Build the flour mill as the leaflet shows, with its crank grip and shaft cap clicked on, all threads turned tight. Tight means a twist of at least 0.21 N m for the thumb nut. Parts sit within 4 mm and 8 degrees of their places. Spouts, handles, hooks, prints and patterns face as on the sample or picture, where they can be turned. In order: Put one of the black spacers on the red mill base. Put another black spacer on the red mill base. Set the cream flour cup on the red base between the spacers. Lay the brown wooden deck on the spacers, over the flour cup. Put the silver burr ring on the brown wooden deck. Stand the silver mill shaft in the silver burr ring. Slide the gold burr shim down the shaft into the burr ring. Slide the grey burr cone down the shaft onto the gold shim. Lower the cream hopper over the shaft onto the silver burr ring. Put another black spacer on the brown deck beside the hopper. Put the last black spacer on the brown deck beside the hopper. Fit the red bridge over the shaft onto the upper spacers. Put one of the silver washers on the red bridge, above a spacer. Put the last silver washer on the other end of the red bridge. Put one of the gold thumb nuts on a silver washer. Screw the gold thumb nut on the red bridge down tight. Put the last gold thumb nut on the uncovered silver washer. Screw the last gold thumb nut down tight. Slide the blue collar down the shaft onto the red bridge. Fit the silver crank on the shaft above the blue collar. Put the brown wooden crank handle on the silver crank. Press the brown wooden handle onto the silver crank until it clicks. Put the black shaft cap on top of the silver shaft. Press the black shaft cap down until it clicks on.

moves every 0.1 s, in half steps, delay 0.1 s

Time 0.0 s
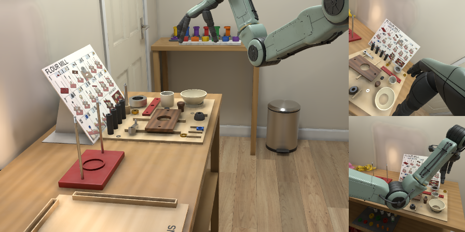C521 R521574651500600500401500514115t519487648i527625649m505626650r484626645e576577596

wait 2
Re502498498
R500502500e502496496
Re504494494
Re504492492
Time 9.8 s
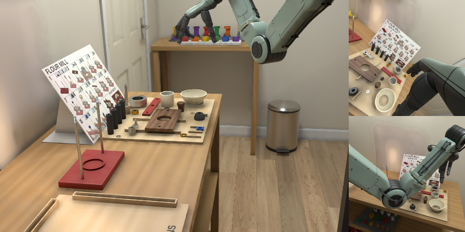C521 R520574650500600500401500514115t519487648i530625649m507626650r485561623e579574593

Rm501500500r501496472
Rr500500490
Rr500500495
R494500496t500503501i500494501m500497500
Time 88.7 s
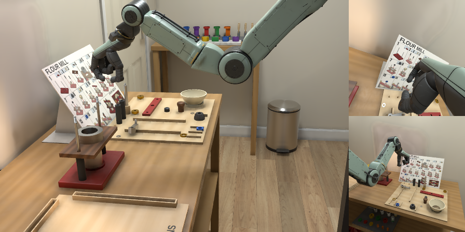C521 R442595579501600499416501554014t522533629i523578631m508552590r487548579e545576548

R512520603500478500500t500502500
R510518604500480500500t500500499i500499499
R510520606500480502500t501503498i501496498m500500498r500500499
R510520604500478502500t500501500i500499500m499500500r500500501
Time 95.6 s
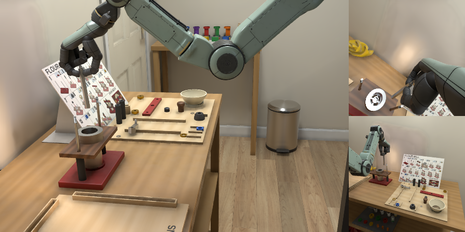C521 R432577527499600500401499517000t522542628i524568631m508554575r487551567e534567531

R513536455500498500500
R507546478
R504540492
R500526498
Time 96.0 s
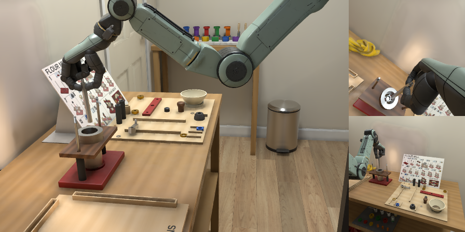C521 R435585518500600500401500516000t522542628i524568631m508554575r487551567e538572525

R500510500t501509496i502490493
hold
hold
hold
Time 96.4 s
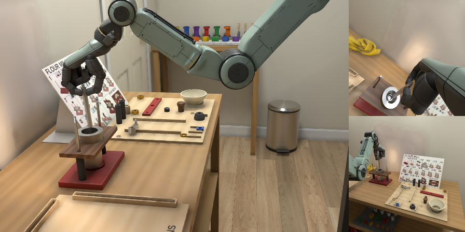C521 R435587518500600500401500516000t522542628i524568631m508554575r487551567e540573525

hold
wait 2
R502506500500502502500
R502514500500504504500
R502522500500506504500
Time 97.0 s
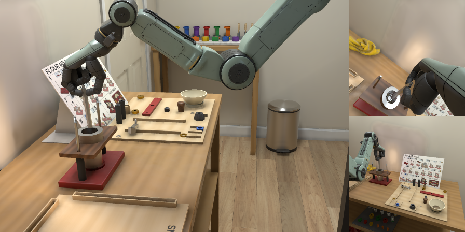C521 R435588518499600500401499517000t522542628i524568631m508554575r487551567e540573525

R502528500500506506500
R502526500500504506500
R502518500500504504500
R500510500
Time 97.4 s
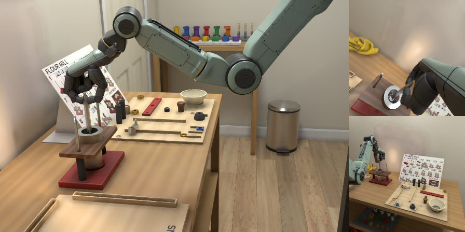C521 R435594518495600500402495521000t522542628i524568631m508554575r487551567e544577525

R500506500
R500506500
R502508500
R502508500
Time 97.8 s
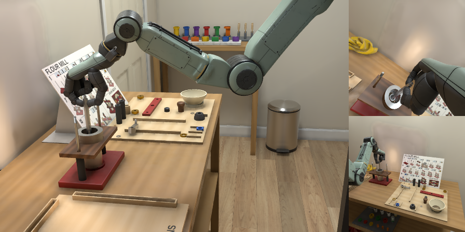C521 R435595518494600500403494522000t522542628i524568631m508554575r487551567e545577525

R500508500
R500506500
R500506500
hold
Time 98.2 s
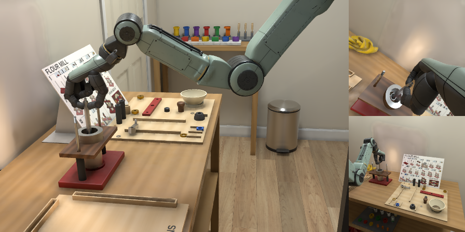C521 R435597518494600500403494522000t522542628i524568631m508554575r487551567e546578525

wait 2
R502500500t500504499i501495497
R502502500t499500500i500499500
Rt500499500i500501500
hold
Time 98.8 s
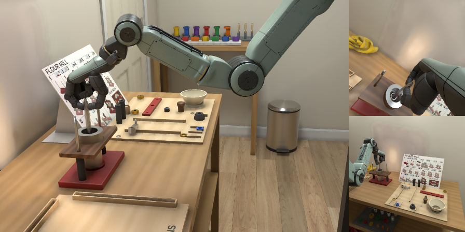C521 R435598517494600500403494522000t522541628i524568631m508554575r487551567e546578525

Rt501499500i500501500
Ri500501500
Rt500495500i499505499m500500501r500500501
Rt500490501i499511499m500499506r500498506
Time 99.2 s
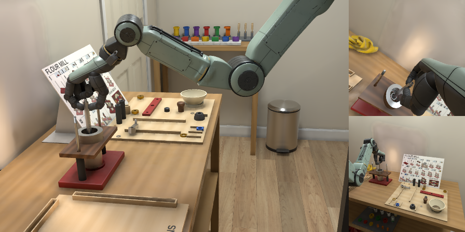C521 R435598517494600500403494522003t522540628i524570631m508554575r487551567e546578525

Rt500492500m500498509
Rt500497500i499505500m500498509r500499506
R500496500i500502501m500500507r500499507
R500482500t500497500i499504500m500501505r500499506
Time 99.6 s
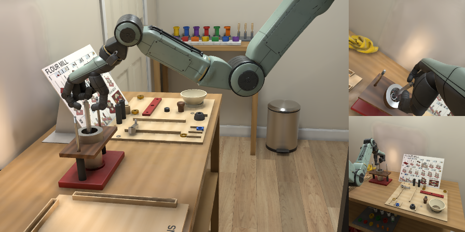C521 R435598517494600500403494522015t522532629i523580630m508551584r487549573e546578525

R500462502
R506436506
R517422513498498500500m500500501r500500501
R542456535494496500500
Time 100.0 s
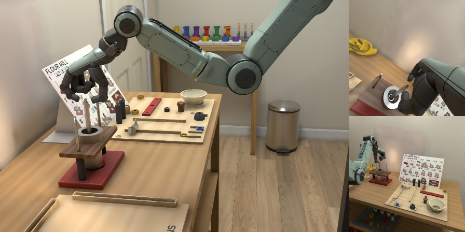C521 R436590518494600500403494522020t522529629i523584630m508552589r487548579e544576525

R568506558490494499500
R580534567490492499500
R580540567490492499500
R580542567490494499500
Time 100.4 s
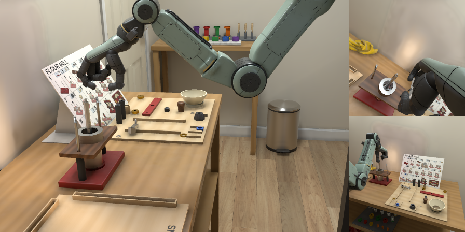C521 R448587528494600494402495517020t522529629i523584630m508552590r487548580e552583532

R580542565490494499500
R580544565490492499500
R578544565488492499500
R578542565488492499500
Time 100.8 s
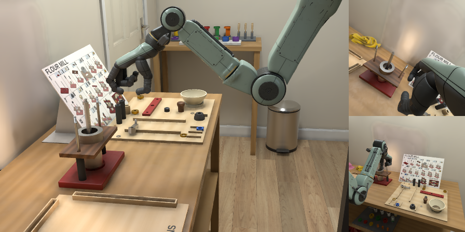C521 R466596542494599486401496512020t522529629i523584630m508552590r487548580e569591539

R578542565490492499500
R578542565490494499500
R576542563490494497500
R572546558492494498500
